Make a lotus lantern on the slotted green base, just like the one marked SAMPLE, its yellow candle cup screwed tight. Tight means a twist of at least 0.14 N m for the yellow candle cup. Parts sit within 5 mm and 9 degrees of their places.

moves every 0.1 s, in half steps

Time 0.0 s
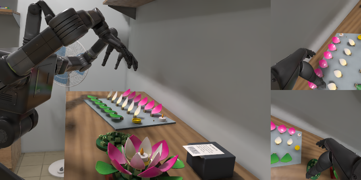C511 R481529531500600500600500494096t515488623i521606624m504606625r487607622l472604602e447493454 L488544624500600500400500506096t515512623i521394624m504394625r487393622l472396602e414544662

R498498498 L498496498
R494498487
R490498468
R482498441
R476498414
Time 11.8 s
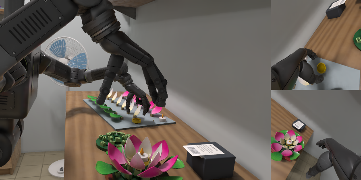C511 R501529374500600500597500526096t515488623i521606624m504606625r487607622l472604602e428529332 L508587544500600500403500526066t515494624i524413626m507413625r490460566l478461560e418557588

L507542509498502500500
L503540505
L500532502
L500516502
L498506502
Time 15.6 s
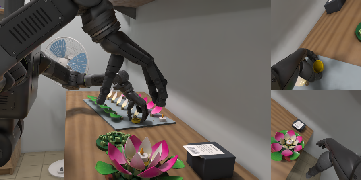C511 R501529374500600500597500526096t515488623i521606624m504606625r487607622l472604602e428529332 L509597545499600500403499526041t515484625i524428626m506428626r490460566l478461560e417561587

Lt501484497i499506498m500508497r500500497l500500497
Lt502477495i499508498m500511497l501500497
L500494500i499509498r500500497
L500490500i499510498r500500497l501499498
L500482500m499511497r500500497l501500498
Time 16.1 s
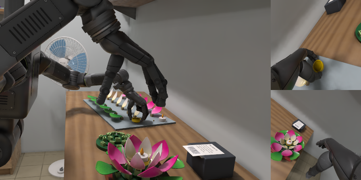C511 R501529374500600500597500526096t515488623i521606624m504606625r487607622l472604602e428529332 L509596545499600500403499526038t515481624i524427625m507429625r490460562l479460556e417561587

L498478502r500500497l500500498
L498474502r500500497l500500498
L500474502
L500480502r500499498l500499498
hold
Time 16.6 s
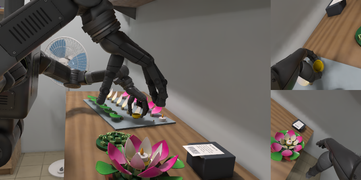C511 R501529374500600500597500526096t515488623i521606624m504606625r487607622l472604602e428529332 L508590545499600500403499526038t515482624i524428625m506430625r491460558l479460553e418559588

hold
Lr499499499l500499499
hold
L500494502
L500484500r500499499l500500499
L493470481500486500500
L480454445500464500500
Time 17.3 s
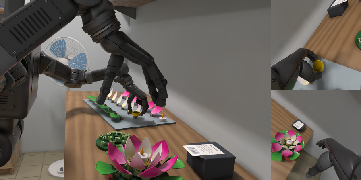C511 R501529374500600500597500526096t515488623i521606624m504606625r487607622l472604602e428529332 L507586542499600500402499519038t515482624i524428625m506430625r490458556l478458551e419558587

L470452415500440500500
L466464398500426500500
L465476394500418500500
L466482398500418500500e604502410
L469486407500426500500e607436433
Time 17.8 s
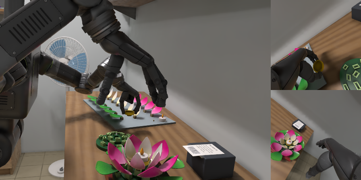C511 R501529373500600500597500525096t515488623i521606624m504606625r487607622l472604602e428529332 L499579516500600499411499454038t515481624i524428625m506430625r490458556l478459551e438562572

L474490426502440500500e599372460
L478492440502446500500e587348460
L478494444500448502500e573360442
L472496425500440502500e571370403
L465500404500428502500e566386366
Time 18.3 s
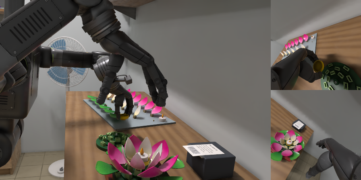C511 R501529374500600500597500526096t515488623i521606624m504606625r487607622l472604602e428529332 L492578497501600499446500416038t515481624i524428625m506430625r490458556l478459551e460529556

L467514408502434500500e549434368
L472530427500450502500e529480395
L484534459500472502500e515502440
L494522487
L498512502498498500500
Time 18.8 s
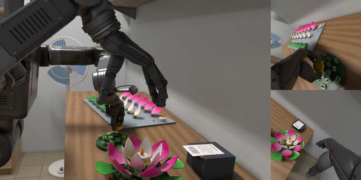C511 R501529374500600500597500526096t515488623i521606624m504606625r487607622l472604602e428528332 L487584484500600501474501403038t516481624i524428625m506430625r490458556l478459551e467521534

hold
hold
hold
hold
hold
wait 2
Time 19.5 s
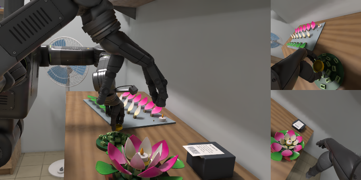C511 R501529374500600500597500526096t515488623i521606624m504606625r487607622l472604602e428529332 L487585484501600500474500403038t516481624i524428625m506430625r490458556l478459551e467521535

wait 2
L500500502
L500502502t500480496m500511496r500499499
L500506502500500502500
L499510504
L499510504
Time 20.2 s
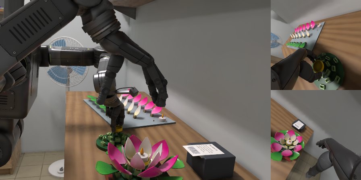C511 R501529374500600500597500526096t515488623i521606624m504606625r487607622l472604602e428529332 L487586485500600500474500403038t515482624i524428625m506430625r490457556l478459551e467522535

L500506502
L500504502
L498504502
L498504502
L500504502
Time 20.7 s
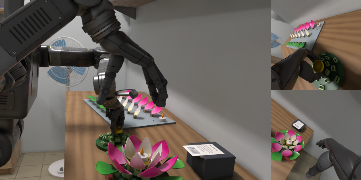C511 R501529374500600500597500526096t515488623i521606624m504606625r487607622l472604602e428529332 L487588485500600500474500403038t515482624i524428625m506430625r490457556l478459551e467523535

hold
L500502502
L498502500t502479496i498510498
hold
hold
L500502502
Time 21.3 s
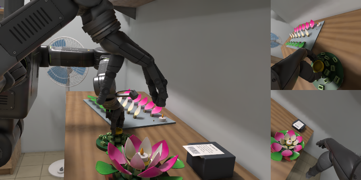C511 R501529374500600500597500526096t515488623i521606624m504606625r487607622l472604602e428529332 L488589485500600500474500403038t515482624i523428625m506430625r490457556l478459551e467524534

L498504502t503478496i499511498m500512496e500514498
L498504502e500516498
hold
hold
L500504500500522500500e500472500
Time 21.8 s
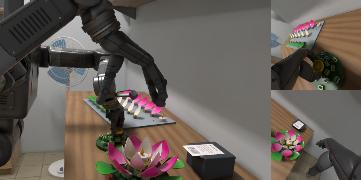C511 R501529374500600500597500526096t515488623i521606624m504606625r487607622l472604602e428529332 L488589485500600500473500404038t515481624i523428625m506430625r490457556l478459551e467526535

L500504500500548500500e497454510
L500504502500578500500
L500504502500598500500
L500504500500610500500
L498504500500614502500
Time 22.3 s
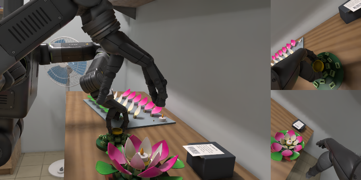C511 R501529374500600500597500526096t515488623i521606624m504606625r487607622l472604602e428528332 L488589485500600500413500451038t516481625i523427625m506430625r490457556l478459551e464515545

L498504500500612502500
L496504499498614500500e455482588
L494504501498612500500t501478495
L494504501498610500500e452480568
L494504501500602502500
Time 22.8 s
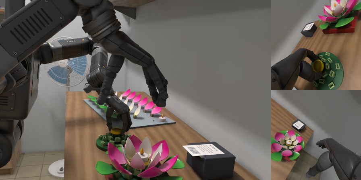C511 R501529374500600500597500525096t515488623i521606624m504606625r487607622l472604602e428529332 L488589485500600501411500546037t515481624i523427626m506429625r490457556l478459551e453510566

L492504501500592502500e478452513
L492504503498578502500e487440490
L492504503498560502500e498442473
L493504503498542500500e502452470
L495502503500536500500e504486486
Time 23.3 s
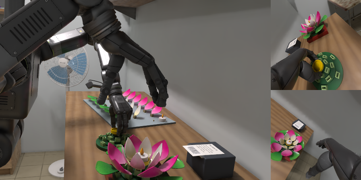C511 R501529374500600500597500526096t515488623i521606624m504606625r487607622l472604602e428529332 L488589484500600500449500586038t514480624i523427626m506429625r490457556l478459551e449496564

L495504503500536500500
L493504503500536502500
L493504505500538502500e498590540
L493504503500554502500e499620538
L493504505500572502500e505634519
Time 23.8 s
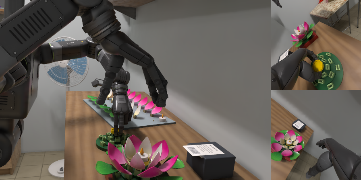C511 R501529374500600500597500525096t515488623i521606624m504606625r487607622l472604602e428529332 L488589484500600500486500599038t514480624i523427626m506429625r490457556l478459551e449513571

L495504507500586502500
L495504505500598502500
L495504505500608500500
L495504505500612500500e548524418
L495504505500614502500
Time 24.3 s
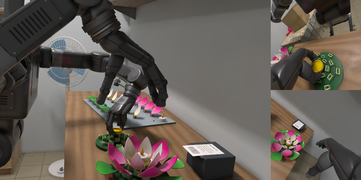C511 R501529374500600500597500526096t515488623i521606624m504606625r487607622l472604602e428529332 L488589484501600500569500572038t514480624i523427626m506429625r490457556l478459551e457530560

L497504506502614502500e547496400
L497504506502612500500e540484403
L497502506502612500500t504480495i499512497m500514495
L499502506502614500500
L499502506502612500500
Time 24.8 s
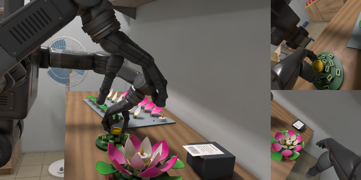C511 R501529374500600500597500525096t515488623i521606624m504606625r487607622l472604602e428529332 L487589484500600499598500480038t515481624i523427625m506429625r490457556l478459551e466529537

L501502506502604500500
L501502506502584500500e505484462
L503502507502558500500
L503502507500530500500
hold
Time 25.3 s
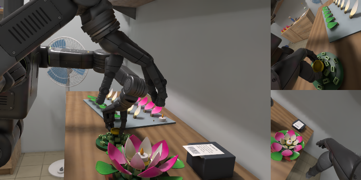C511 R501529374500600500597500526096t515488623i521606624m504606625r487607622l472604602e428529332 L487589484499600499574500433038t515482624i523428625m506430625r490457556l478459551e467526530

L503502505
hold
L500500502500500500500
hold
hold
Lt501478495m500512496
L500498502
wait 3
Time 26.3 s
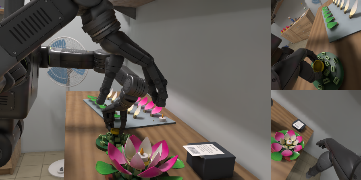C511 R501529374500600500597500526096t515488623i521606624m504606625r487607622l472604602e428529332 L487589484499600499574500433039t516482624i524427625m507429625r490457556l478459551e467526530

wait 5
Lt501485498i499507499m500508498
Lt500497500i500502500m500502500
Lt500501500i500499500m500499500
Lt500501500i500499500m500499500
Lt500502500i500498500m500498500
Lt500502500i500498500m500498500
Lt500506500i500493500m500491500r500501502l500501501
Lt500505500m500491500r500502506l501502505
Lt500503500r500501504l500501504
Lr500503504l501502504
